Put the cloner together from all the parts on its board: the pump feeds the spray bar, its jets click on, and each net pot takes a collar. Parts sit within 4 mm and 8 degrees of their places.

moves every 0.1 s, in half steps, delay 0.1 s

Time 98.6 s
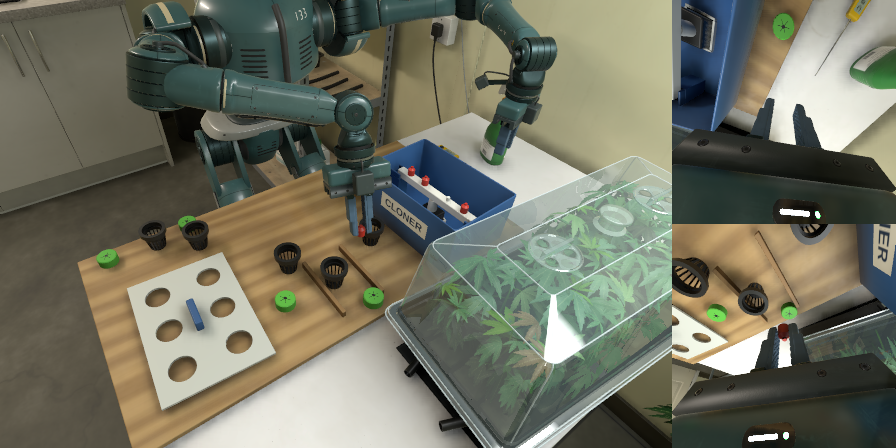C544 R516634385510594467595500531015e435569400 L599632450500600500566500575028e585572524

R587480565500470497500
R590482564500470500500
R591482565500472500500
R590490567500472500500
R588500566500472497500
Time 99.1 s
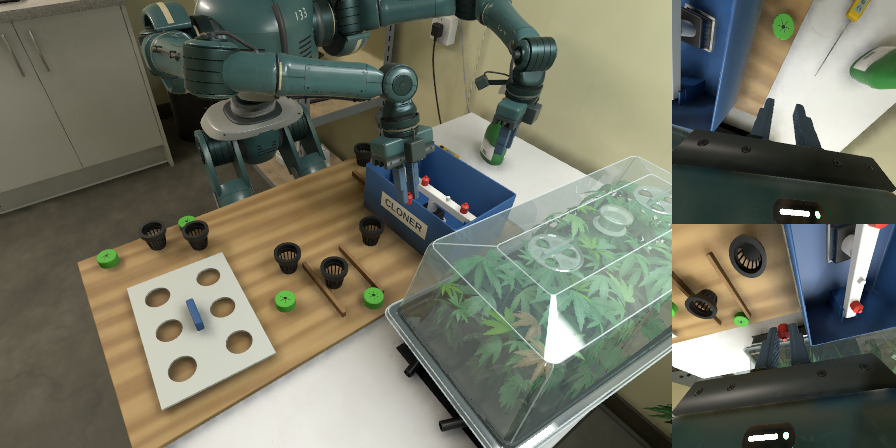C544 R540629403519594471584500555015e453569409 L599632450500600500566500575028e585572524

R587514565500472497500
R584526562498472499500
R570530551500478500500
R548524536500484500500
R526514518
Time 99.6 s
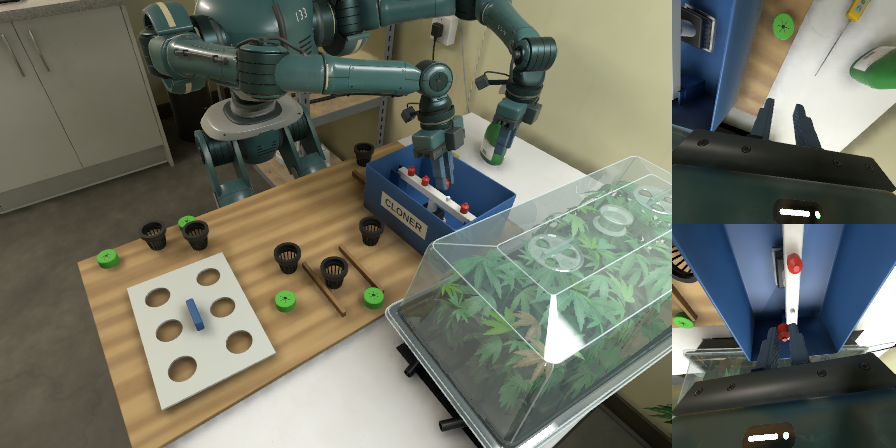C544 R561634419525594477568500573015e473577426 L599632450500600500566500575028e585572524

R512506507498496499500
R504502501
R502500501
hold
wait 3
R500508497
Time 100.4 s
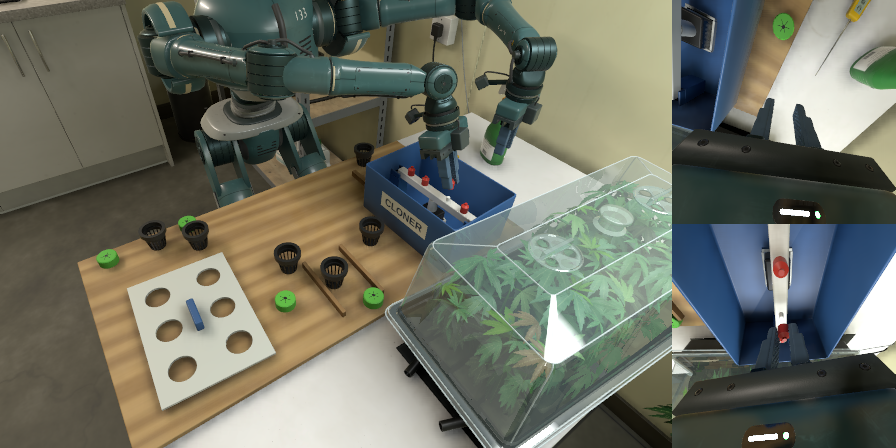C544 R563635420526594477567500575015e474578427 L599632450500600500566500575028e585572524

R501518496497500500500
R503522497
R503520500
R500516500
R498514499
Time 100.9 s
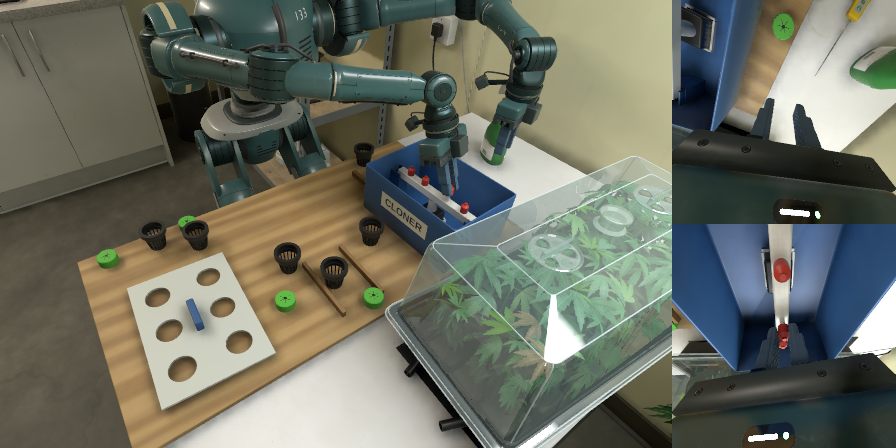C544 R564640419526593476567501575015e475580428 L599632450500600500566500575028e585572524

R498512499
R500512500
hold
hold
hold
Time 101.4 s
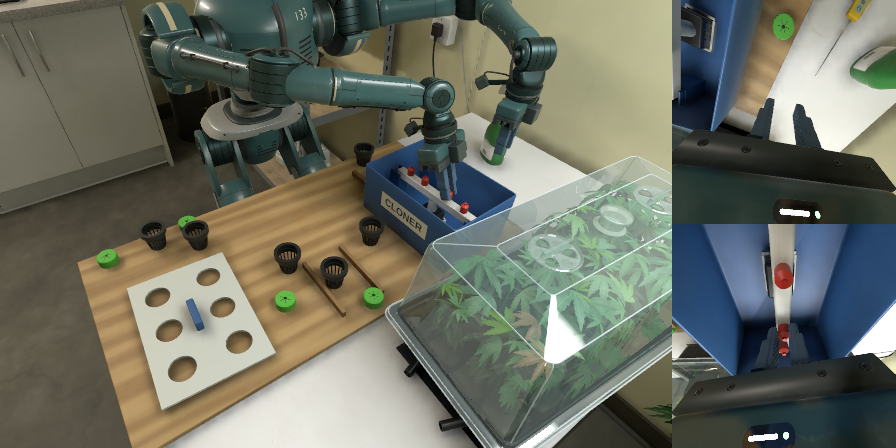C544 R563642419526594475567501575015e475581428 L599632450500600500566500575028e585572524

R500506500
R501514498
R501518498
R501520498
R501524498
R503526497
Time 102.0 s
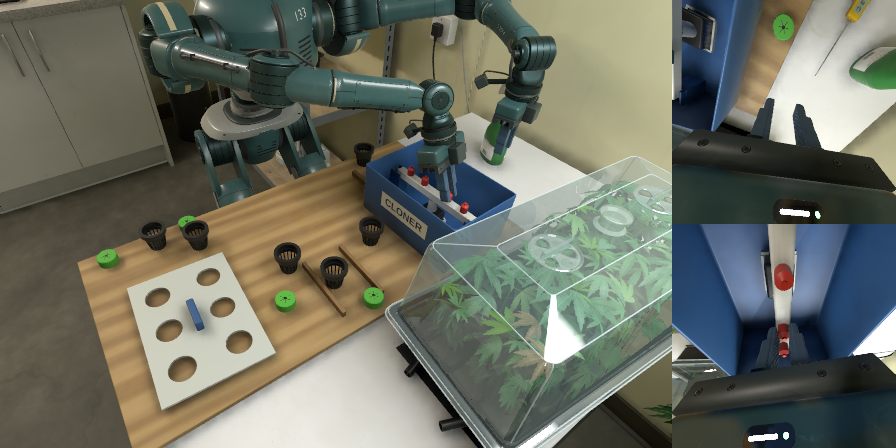C544 R563643419526593475567501575015e475582428 L598631450500600500566500575028e585572524

hold
hold
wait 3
R500512500
R499502502
R499496502
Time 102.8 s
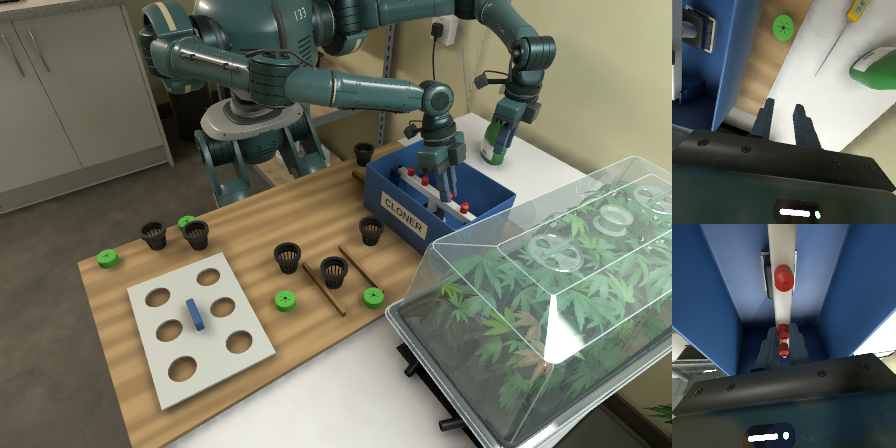C544 R564643419526593475567501575015e475582428 L599631450500600500566500575028e585572524

R499490502
hold
hold
hold
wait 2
R500506500
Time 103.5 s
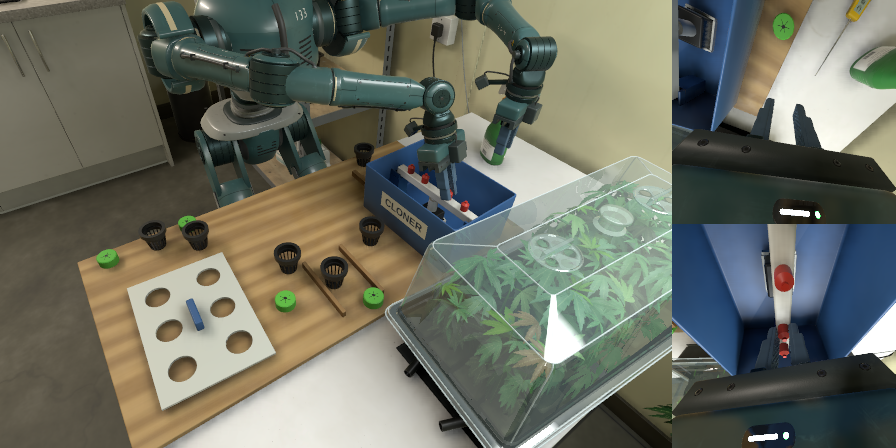C544 R563642419526593475567501575015e475581428 L599631450500600500566500575028e585572524

R500512500
hold
hold
R499502502502500501513
hold
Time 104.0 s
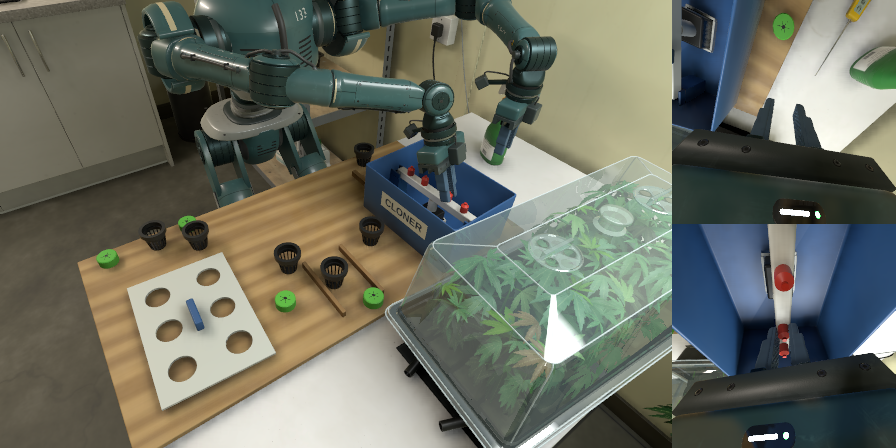C544 R563643419526593476566501575021e475582428 L599632450500600500566500575028e585572524

R500502500
hold
R500498500
R498482499
R495464496
R482446491
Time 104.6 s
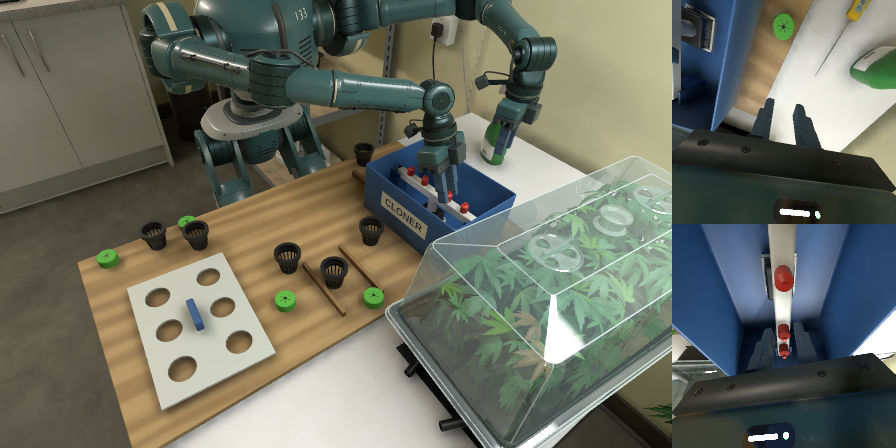C544 R563642419525594476567501575028e475582428 L599632450500600500566500575028e585572524

R464438481500502500500
R437448467500506500500
R414468457500508500500
R400486448500508500500
R396496447502508501500
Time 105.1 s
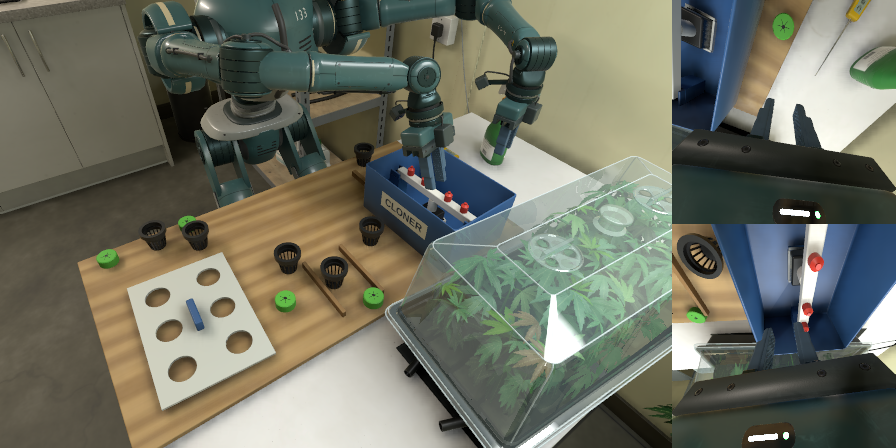C544 R551629413525593475569501572028e463572416 L599632450500600500566500575028e585572524

R396506447502508501500
R398514449502506501500e407488453
R398520449502506501500
R398522449502508501500
R400524448500508500500
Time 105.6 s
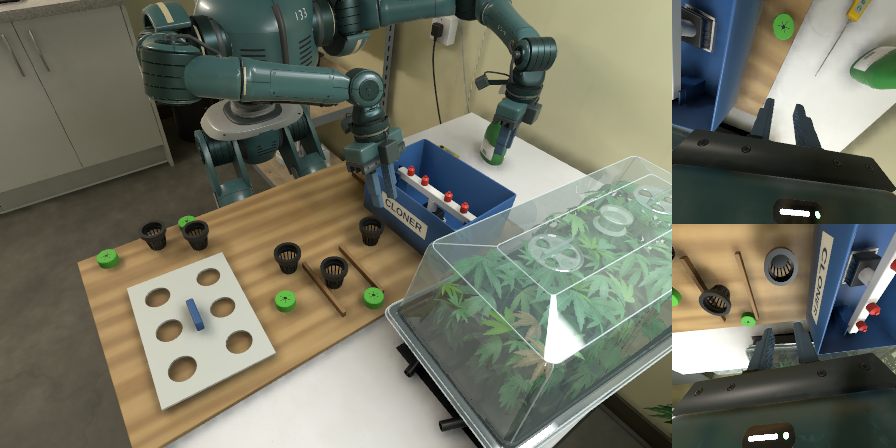C544 R521632398524594474574500568028e433568400 L599632450500600500566500575028e585572524

R400524448500508500500
R399524450502508501500
R399522450500508503500
R402522449499508502500
R402522449500508500500e407512504
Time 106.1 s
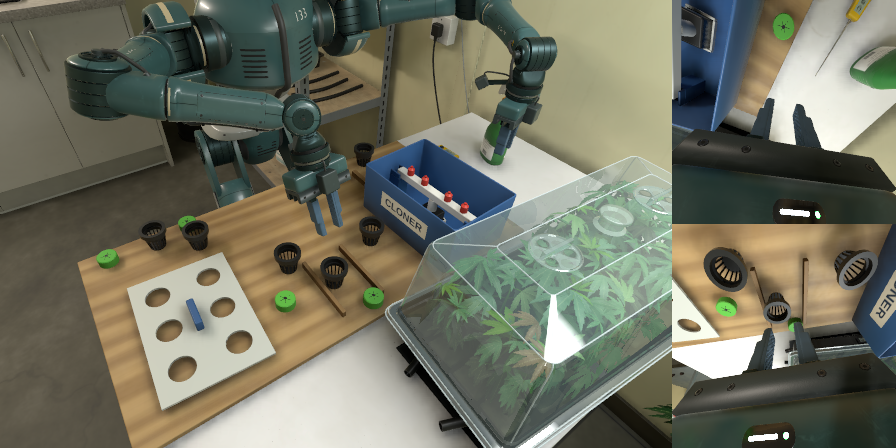C544 R495638385521594472578500562028e407572396 L599632450500600500566500575028e585572524

R400524448500508500500e407514510
R400522448500506500500e409514517
R401522451502506501500e414516521
R400522448502508501500
R400522448500508500500
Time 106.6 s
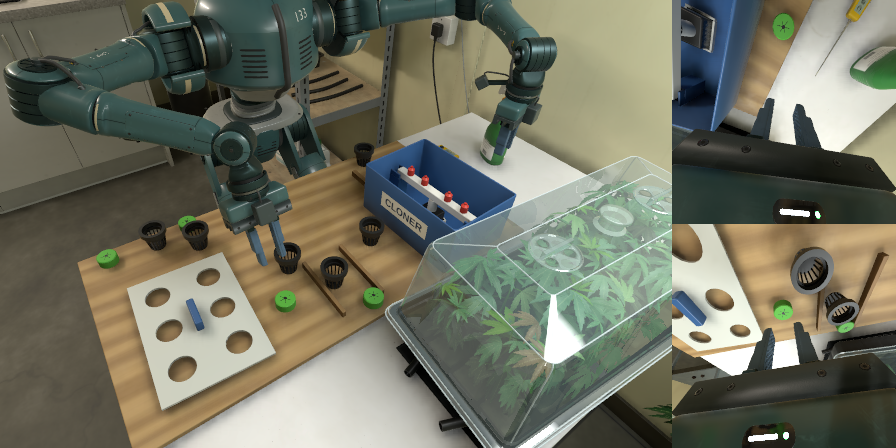C544 R468643371520594472582500557028e383576401 L599631450500600500566500575028e585572524

R400524448500508500500
R402522449500508500500
R408520452499508502500
R430514462499506502500
R455510476
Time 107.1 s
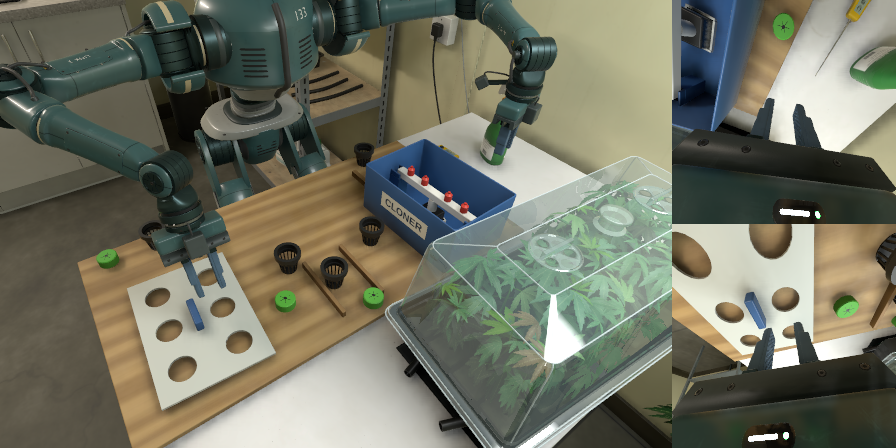C544 R445649360518594471586500552028e369581408 L599632450500600500566500575028e585572524

R479504488500502500500
R491502495
hold
hold
hold
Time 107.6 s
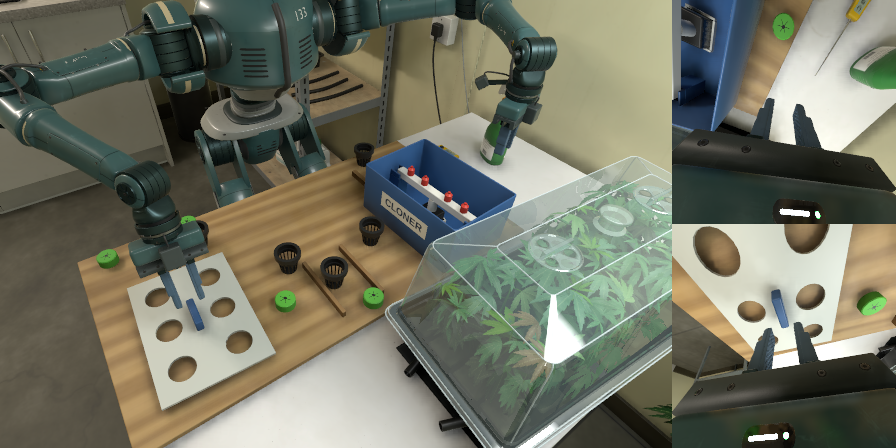C544 R438650356517594470587500550028e366582410 L599632450500600500566500575028e585572524

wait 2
R498510499
R498524499500498500500
R498544499
R500556500e512508492
R499548502e512506492
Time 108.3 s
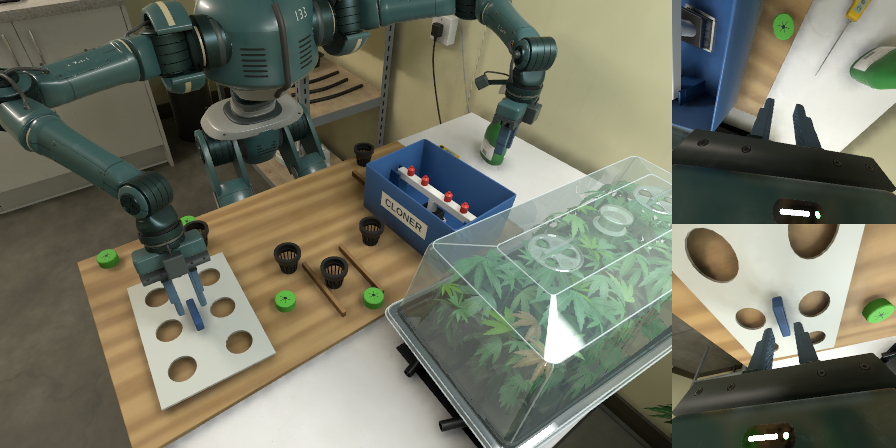C544 R438659356517594471586500551028e367583409 L599632450500600500566500575028e585572524

R499528502e505500497
R500512500e501504498
Re500502500
hold
hold
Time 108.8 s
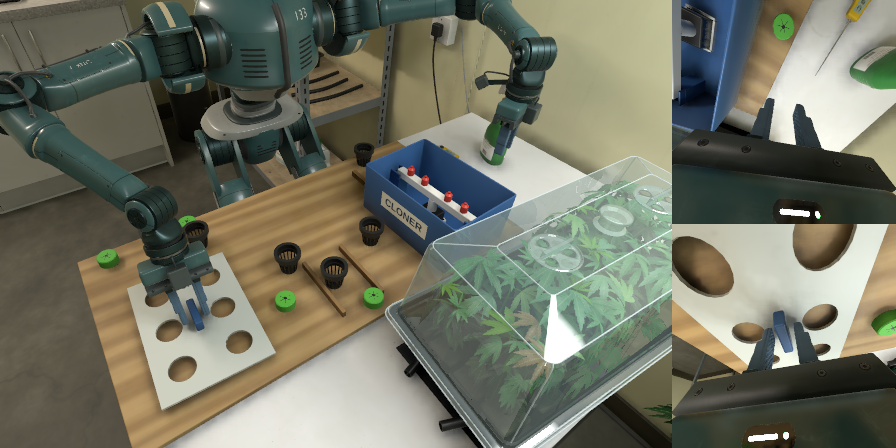C544 R438662356517594470586500551028e368584408 L599632450500600500566500575028e585572524

R499500502500500500472
hold
R500500500
hold
hold
hold
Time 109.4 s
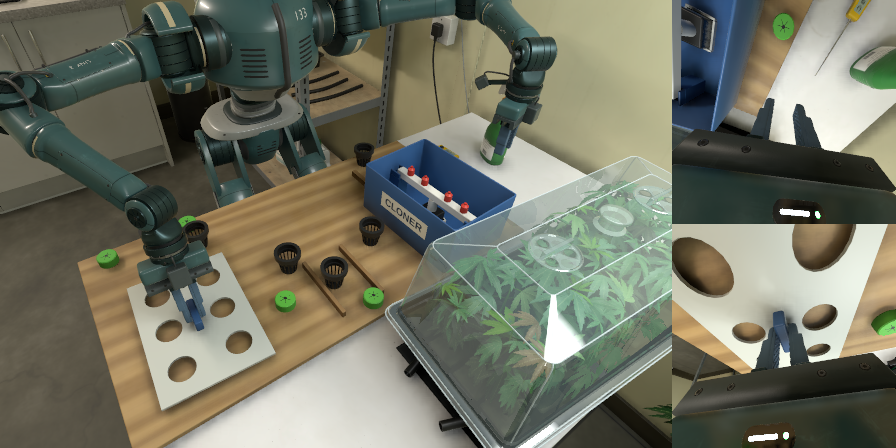C544 R438662356517594470586500551014e368584408 L599632450500600500566500575028e585572524

R500498500
R504484501
R512466504
R532442515
R553430527
R569428535500498500500
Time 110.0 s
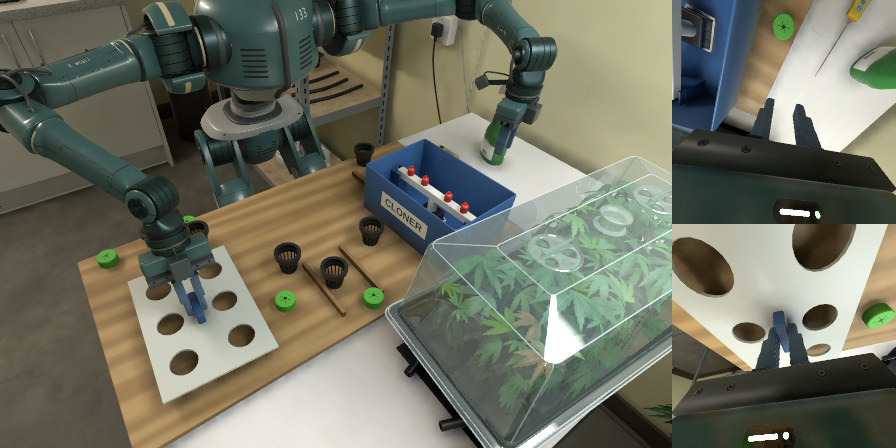C544 R441656358518594471586500551014e368582408 L599632450500600500566500575028e585572524

R578434540e540468479
R581436542500498500500e553464476
R583438541500498500500e557464477
R583438541500496500500
R581438540
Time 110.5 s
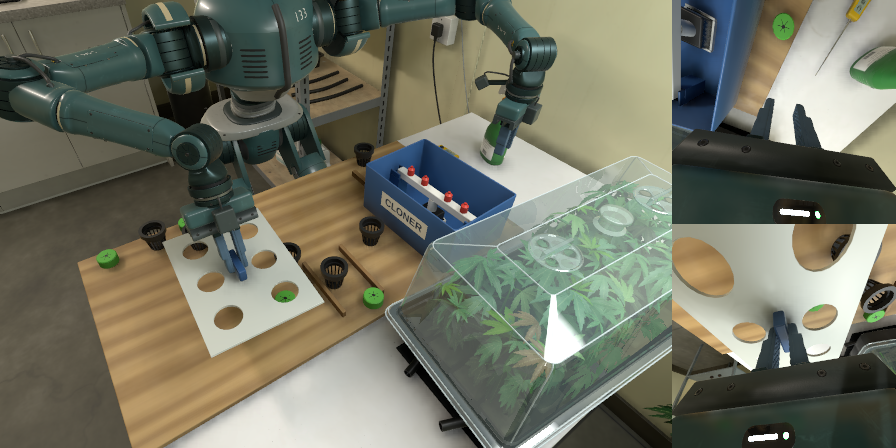C544 R461638368518594471586500552014e380574403 L599632450500600500566500575028e585572524

R581438540
R583438541500498500500
R583438541
R583438541e575458499
R583440541498498499500e576458505
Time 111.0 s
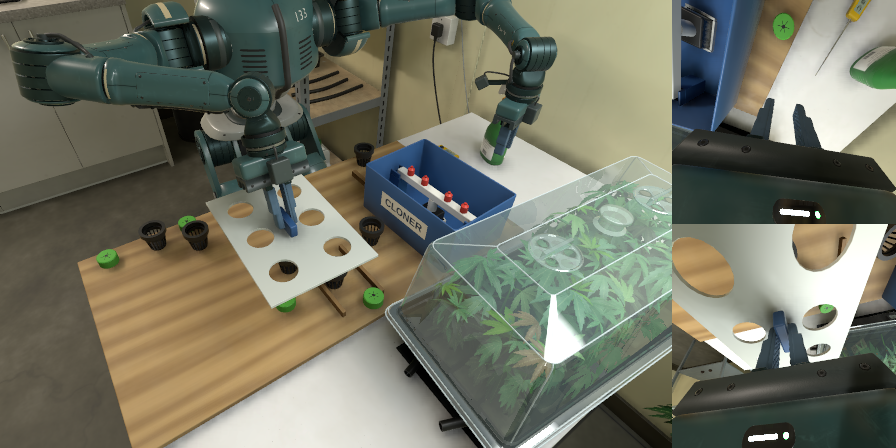C544 R483622378518594471585500553014e398565399 L599632450500600500566500575028e585572524

R583438541498496499500e578462509
R583438541e580466513
R581438540500498500500e580466518
R583438541500498500500e581468524
R583438541e581470530
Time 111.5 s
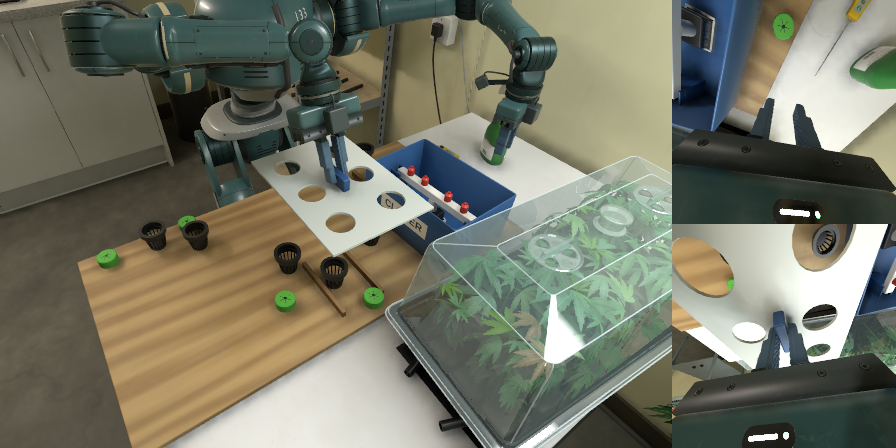C544 R505606389519594471584500555014e420555402 L599632450500600500566500575028e585572524

R583438541498498499500
R584438539498496499500
R584438539
R585444540
R590458544500498500500
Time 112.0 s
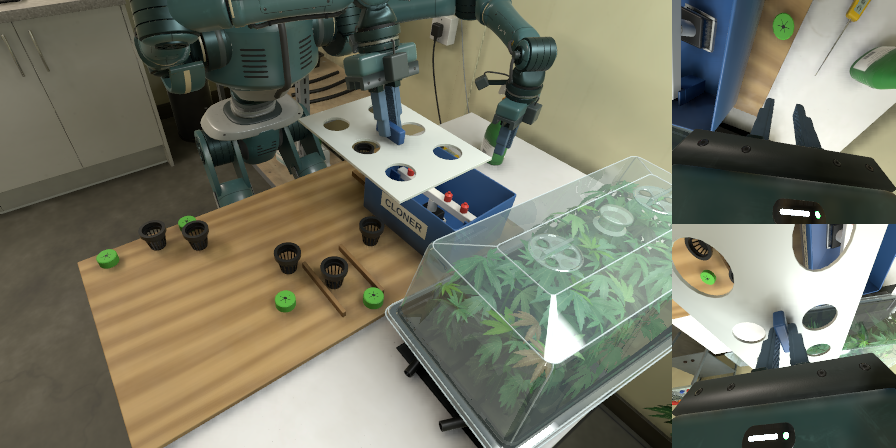C544 R527590400519594472582500557014e442549412 L599632450500600500566500575028e585572524

R592476545
R580502538498498499500
R560528528
R534562515
R516588505
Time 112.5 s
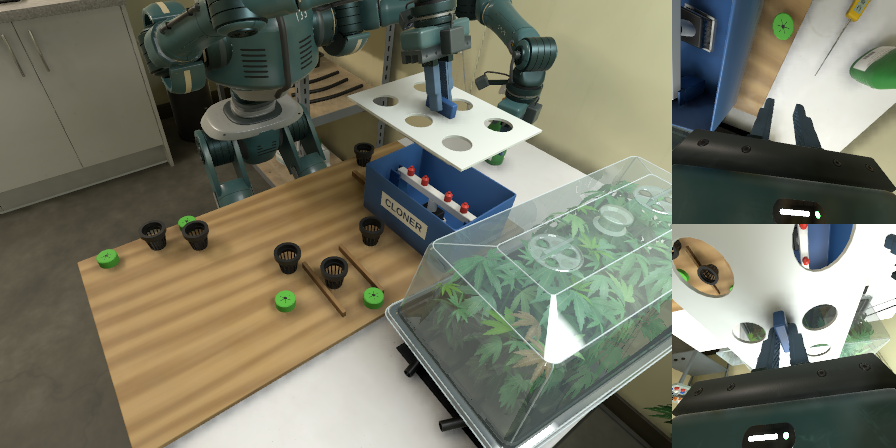C544 R548587411520594472581501558014e464551427 L599632450500600500566500575028e585572524

R504604501501500498500
R500608500
R497608503
R497600503e501536483
R499574502e502526491
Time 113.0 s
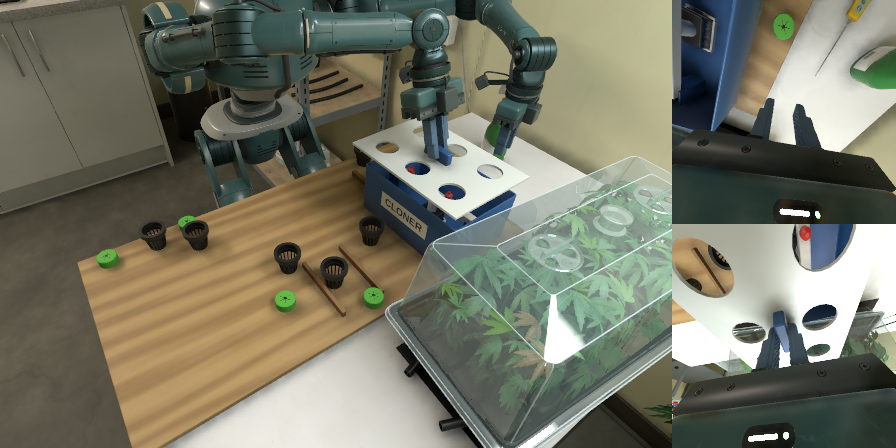C544 R550613411520594472581500558013e464562421 L599632450500600500566500575028e585572524

R500546500
R500522500
R500508500
R499502502
hold
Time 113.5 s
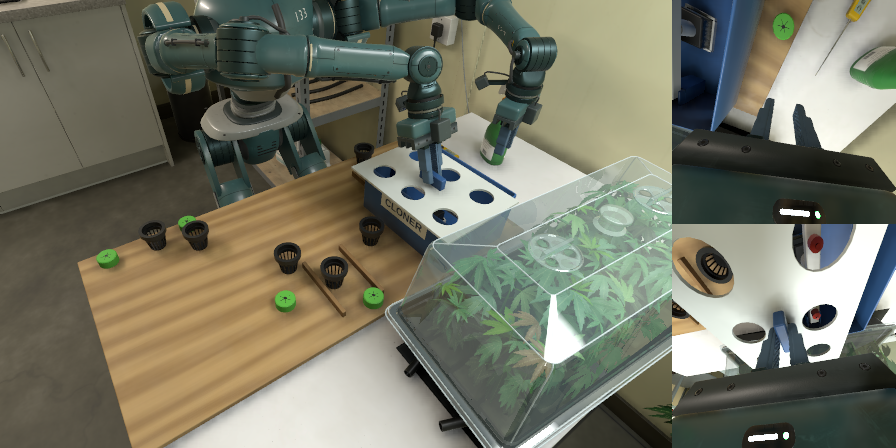C544 R550625411520594472581500558013e465566420 L599632450500600500566500575028e585572524

hold
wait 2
R505498509
R511500522500498500500
R521502540
R529504554
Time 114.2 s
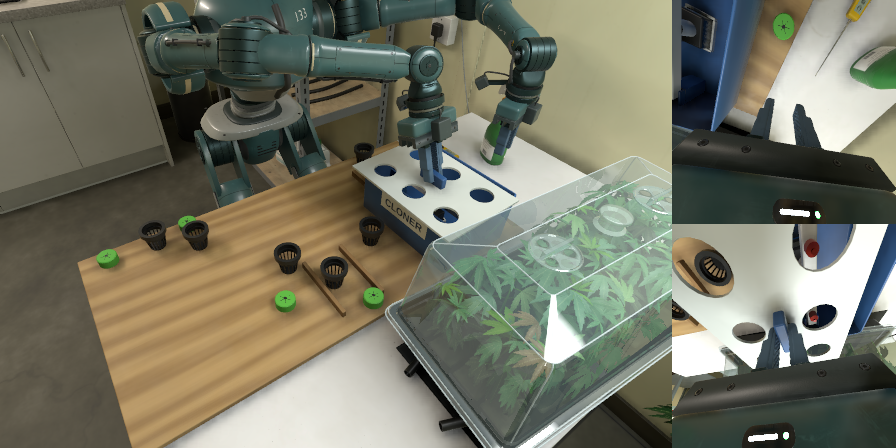C544 R551625413520594472581500558013e466566421 L599632450500600500566500575028e585572524

R530506558
R527508550
R516512531
R507516516500498500500
hold
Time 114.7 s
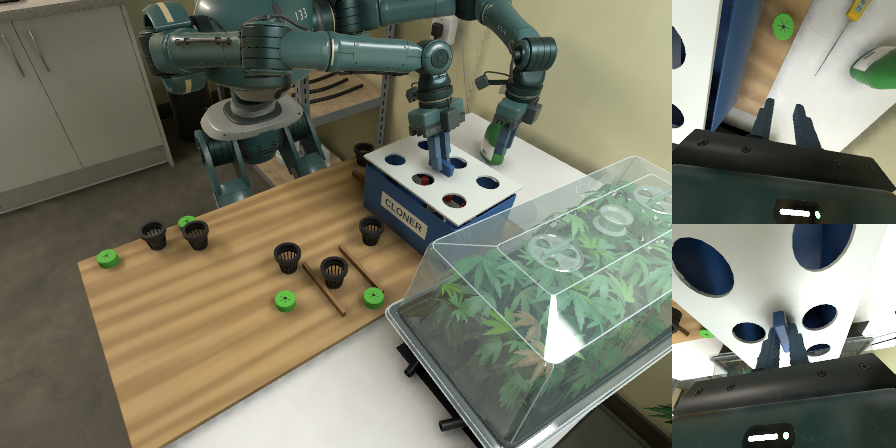C544 R558628426520594472581500559013e474569429 L599632450500600500566500575028e585572524

hold
R500498500
hold
R500500500
R500502500500502500500
R500506500
R500510500
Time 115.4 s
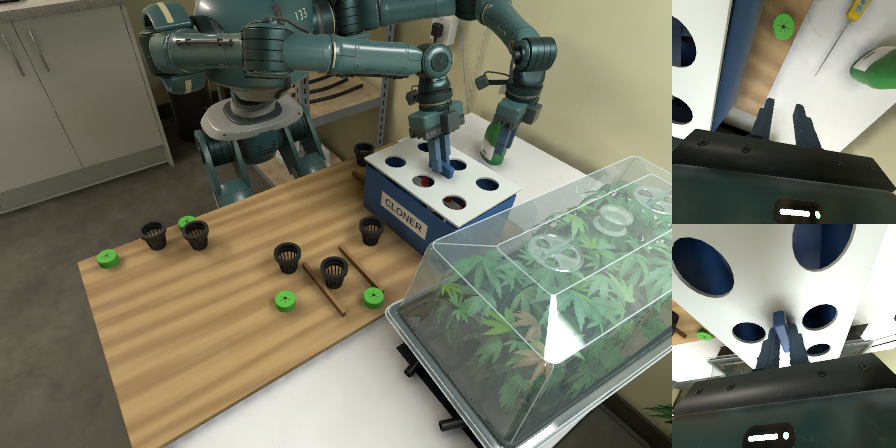C544 R558629426520594472581500559013e474569429 L599632450500600500566500575028e585572524

R500512500
R499512502
R499510502
R500506500
hold
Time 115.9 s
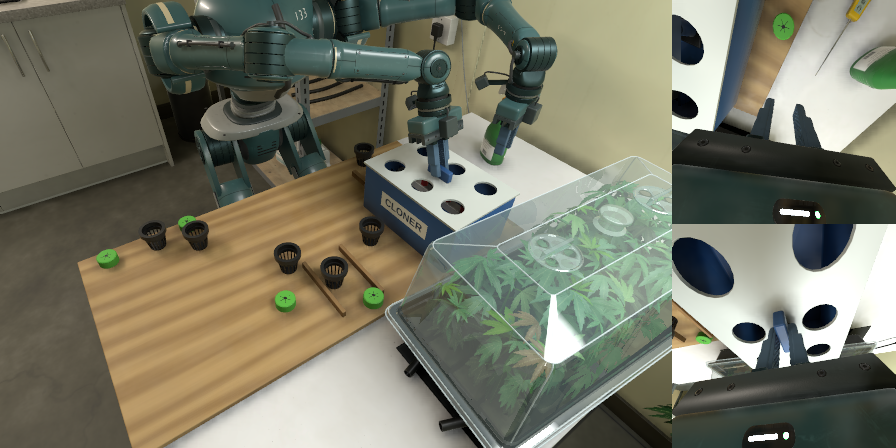C544 R558633426520594471581500559014e474571429 L599632450500600500566500575028e585572524

hold
R500502500500500500540
R500502500500500500540
R500502500500500500540
R500500500500500500540
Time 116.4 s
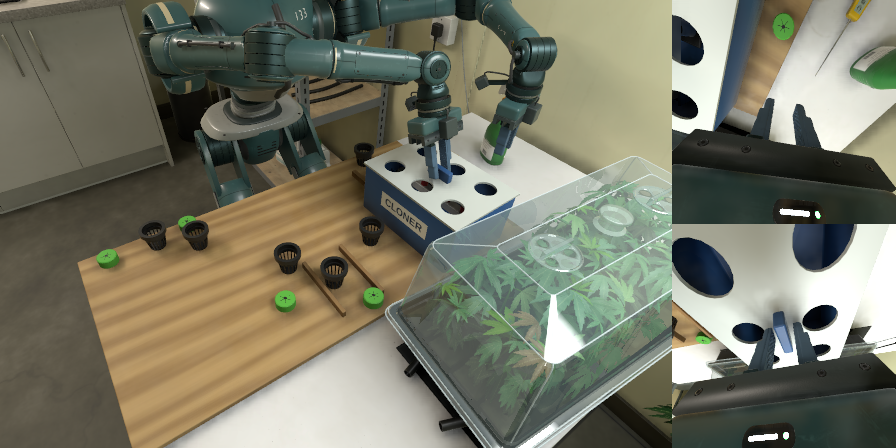C544 R558633426520594471581500559031e474571429 L599632450500600500566500575028e585572524

R500500500500500500533
hold
hold
hold
hold
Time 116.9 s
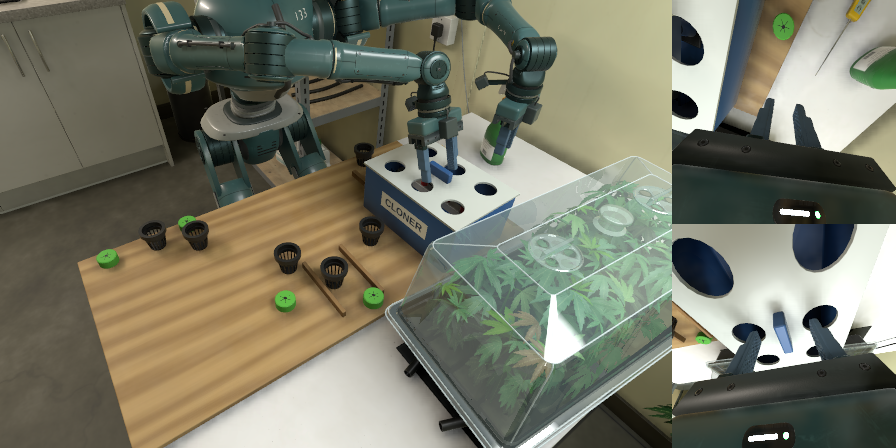C544 R558633426520594471581500559069e474571429 L599632450500600500566500575028e585572524

hold
R498490499
R494474498
R478458495502502501500
R457448493503504503500
R429454489505506504500
R404476485506506505500
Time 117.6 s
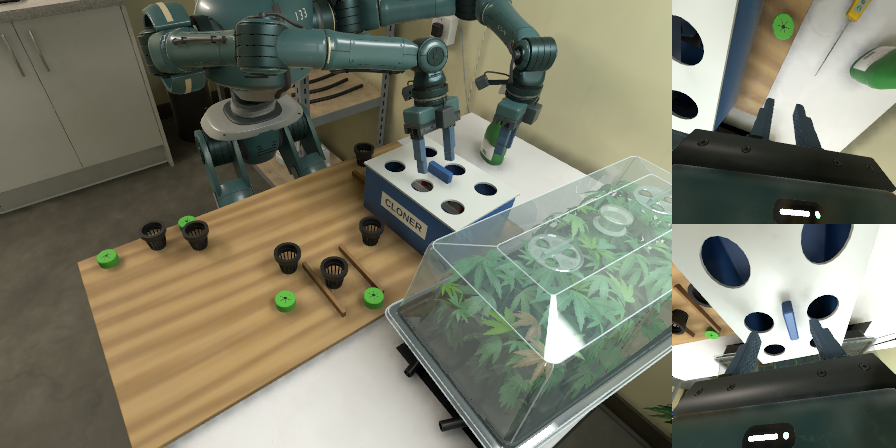C544 R552624425519594472582500557069e467563423 L599632450500600500566500575028e585572524

R390500484508506506500
R386514483509508505500
R386522483509508505500e413488445
R384526481508508506500e412492453
R386526483508508506500e410496459
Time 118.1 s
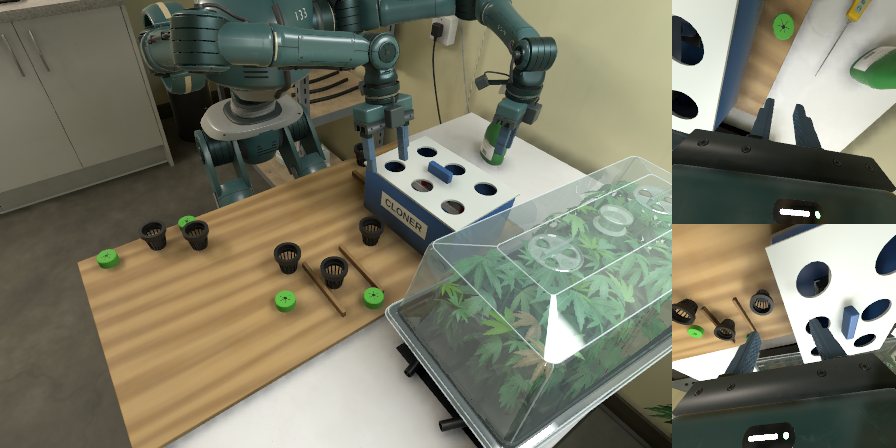C544 R524625421514596477585500552069e444559407 L599632450500600500566500575028e585572524

R386526483509508508500e406502463
R386526483509508508500e403506468
R386526483509508505500e399510473
R386526483509508505500
R386526483508508506500
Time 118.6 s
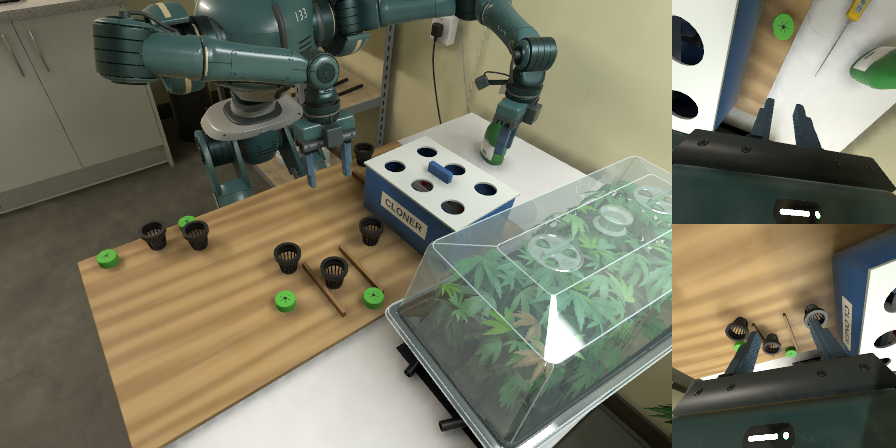C544 R494631416509598484589499546069e417560399 L599631450500600500566500575028e585572524

R387526484508508506500
R387524484509508505500
R387524484509508505500e383524514
R389524482507508503500e385526525
R391522482506508505500
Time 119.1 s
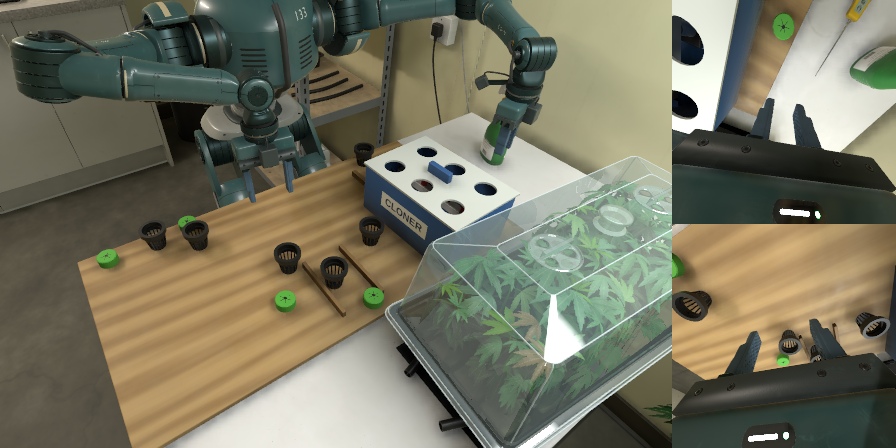C544 R467637412505599491592500540069e393566400 L599632450500600500566500575028e585572524

R389522482506508505500
R390524484509506505500
R391524482507506503500
R409520486507506503500
R436512490505506504500
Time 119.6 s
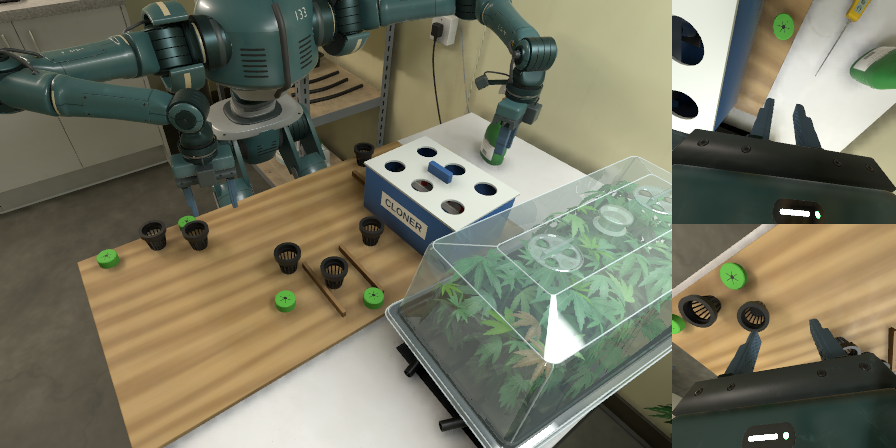C544 R435644408501600498594499533069e358580417 L599632450500600500566500575028e585572524

R465506492
R484504495
R493502497
hold
R500500500
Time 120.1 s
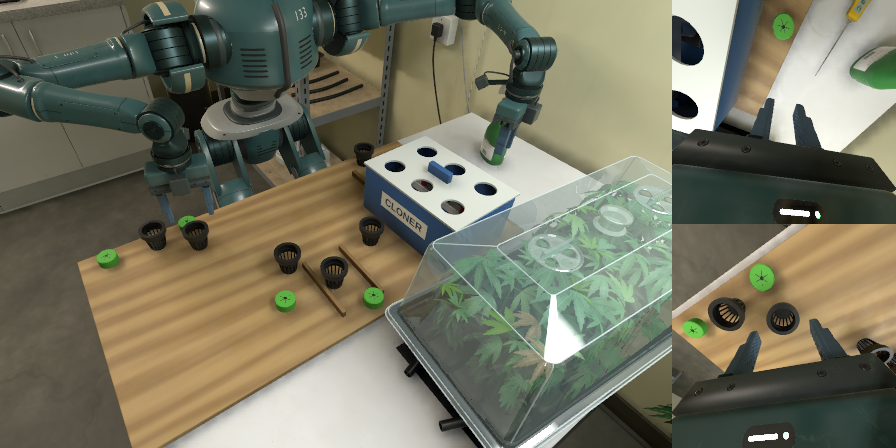C544 R427646407500600500595500532069e354583421 L599632450500600500566500575028e585572524

hold
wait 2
R500510500
R499522502
R499538502
R499546502
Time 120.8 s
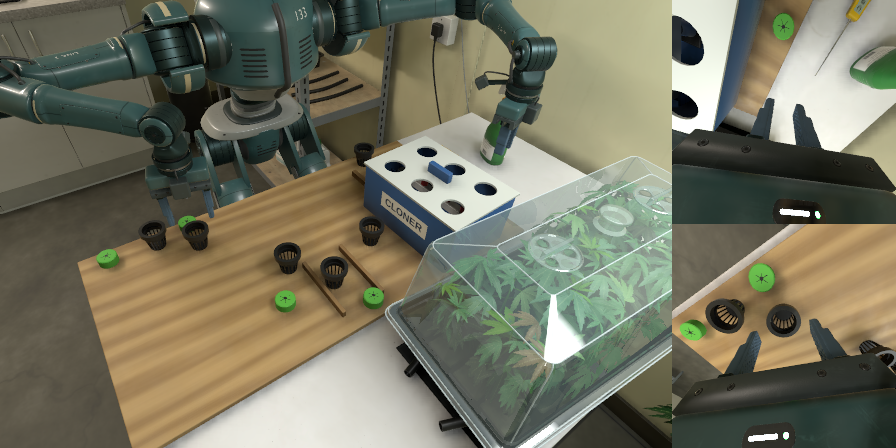C544 R427649407500600500595500532069e354583420 L599632450500600500566500575028e585572524

R500540500
R500526500501500498500
R500512500
hold
hold
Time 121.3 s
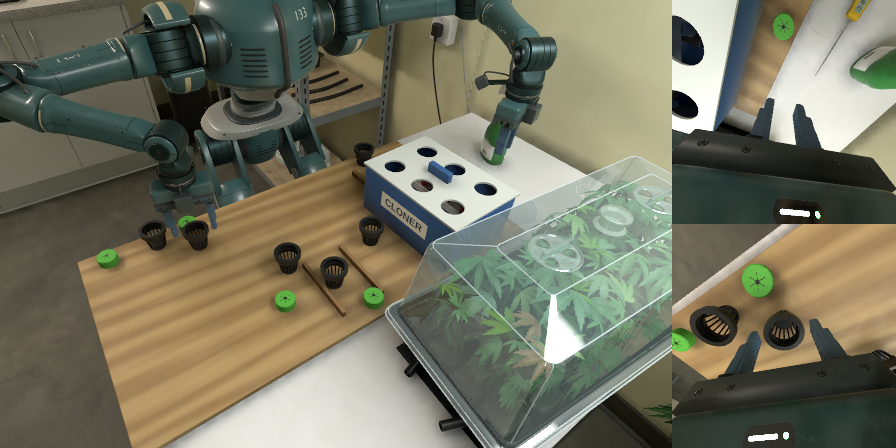C544 R427657407500600500595500532069e355584419 L599632450500600500566500575028e585572524

R500500500500500500482
hold
hold
hold
R502496501
R506484502
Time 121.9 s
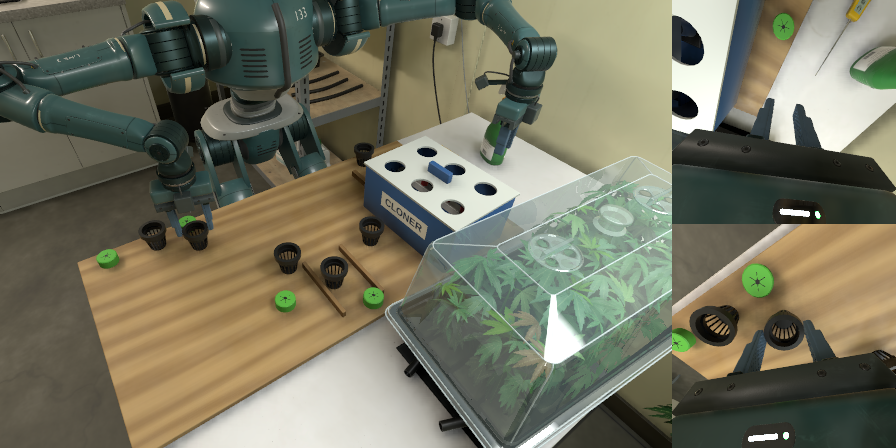C544 R427656407500600500595500532053e355584419 L599632450500600500566500575028e585572524

R515470504
R538458510
R565452519
R584454524
R594460527
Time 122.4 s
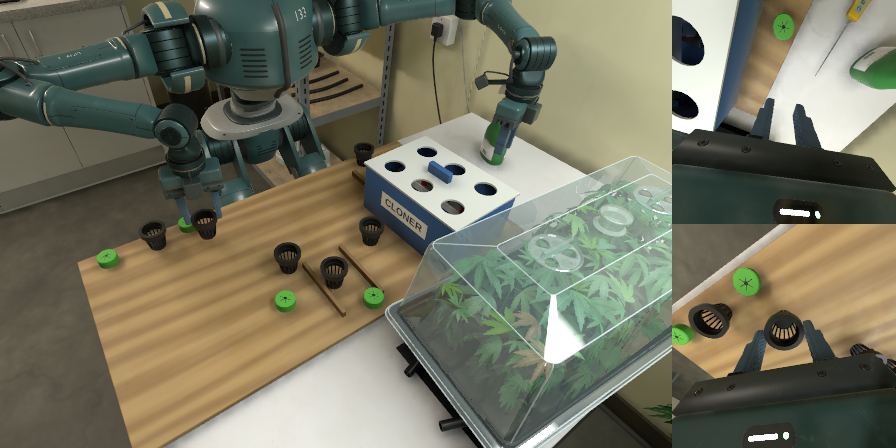C544 R437647410500600500595500532053e366578410 L599632450500600500566500575028e585572524

R598464528
R597464529502500501500e613454455
R596464528e609456467
R597464526e608462477
R597464526e607468486
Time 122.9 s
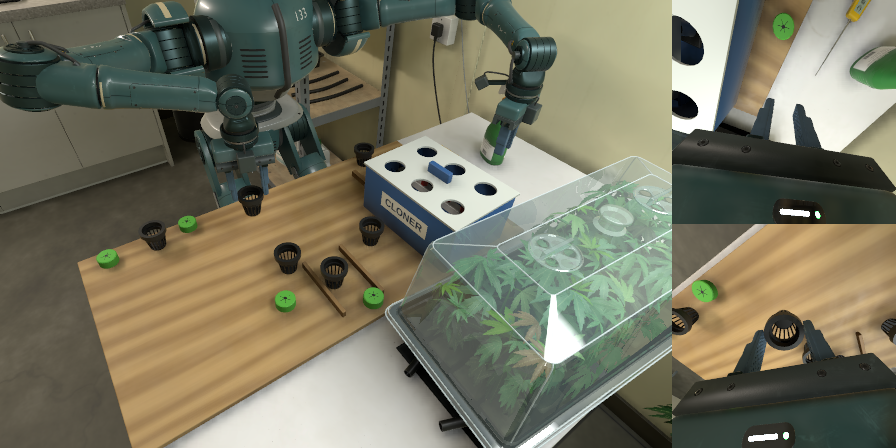C544 R463637417499600500595501532053e395567399 L599632450500600500566500575028e585572524

R598464528e603470493
R600464526e601474502
R600464526e601476509
R597462526
R597462526
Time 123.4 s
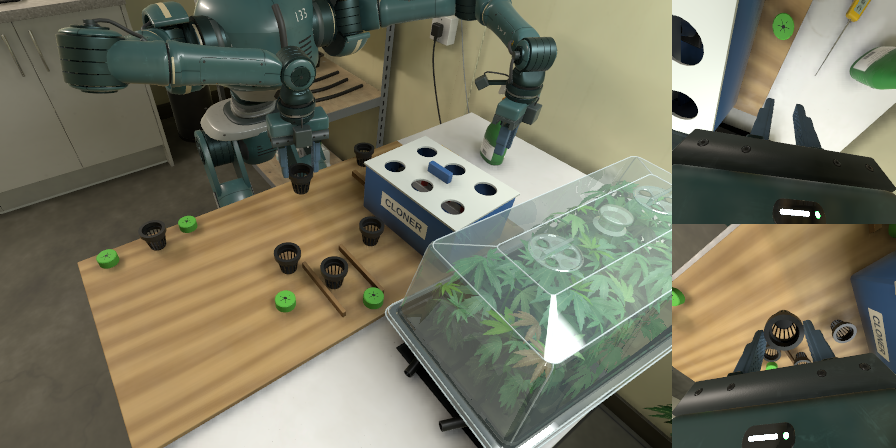C544 R490627424499600500595500532053e422560400 L599632450500600500566500575028e585572524

R600464526
R600468526
R601474527
R603482529e593498547
R603494529e592506551
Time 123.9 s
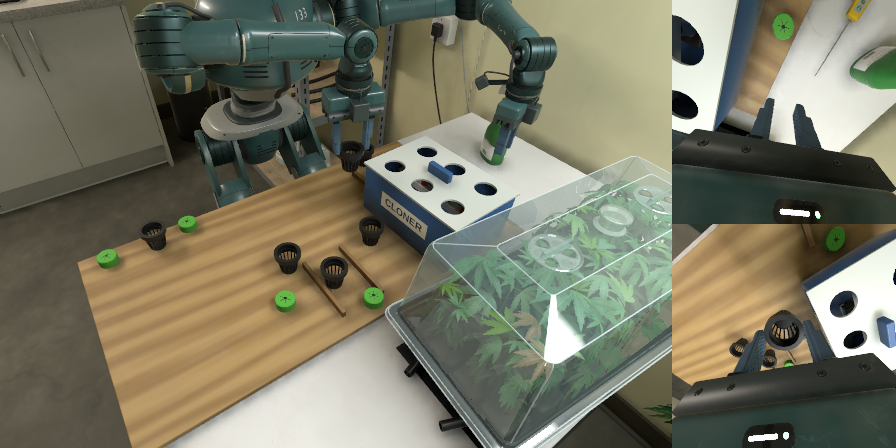C544 R516618431499600501595500532053e448558410 L599632450500600500566500575028e585572524

R595504525e584512552
R570510518
R545510511
R522508505
R509504502
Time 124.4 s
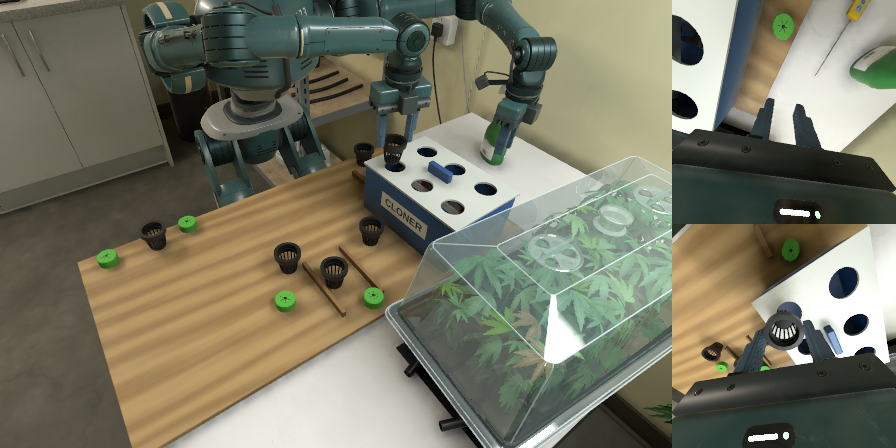C544 R535619437500600501595500532053e462561419 L599632450500600500566500575028e585572524

hold
R501500498
hold
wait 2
R502510501
R502526504497500500500
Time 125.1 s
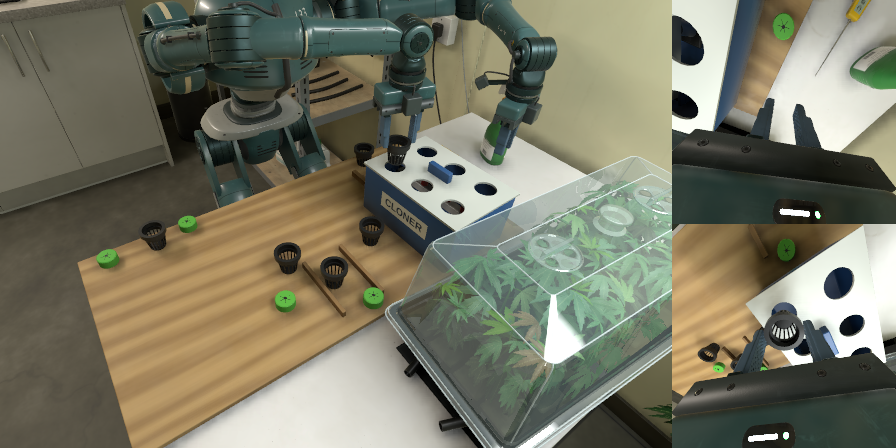C544 R536620437500600500595500532053e463562419 L599632450500600500566500575028e585572524

R502554504
R500570503
R500558500
R500530500
R498510499
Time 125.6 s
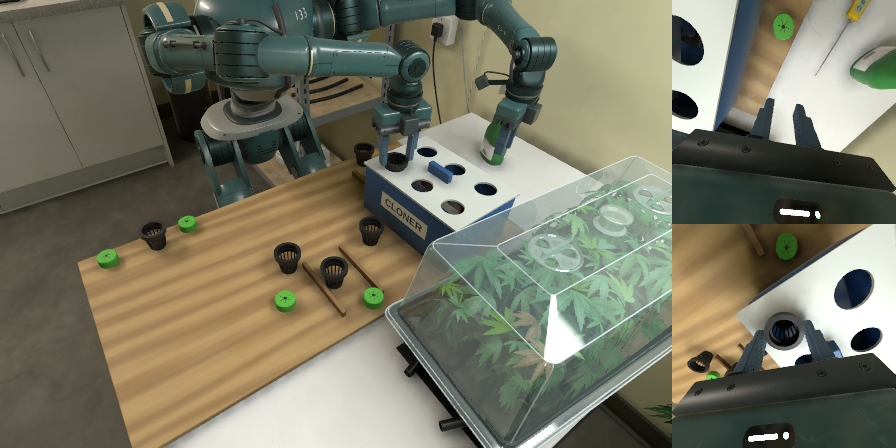C544 R536633437500600499595501532053e464568418 L599632450500600500566500575028e585572524

hold
hold
hold
R500502500500500500516
hold
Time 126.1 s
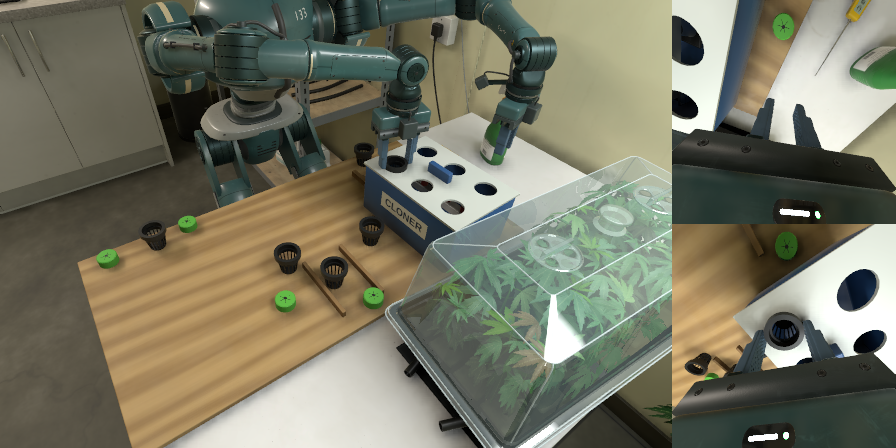C544 R536633437500600499595500532053e464568418 L599632450500600500566500575028e585572524

hold
hold
R498490499
R494476498
R479466494
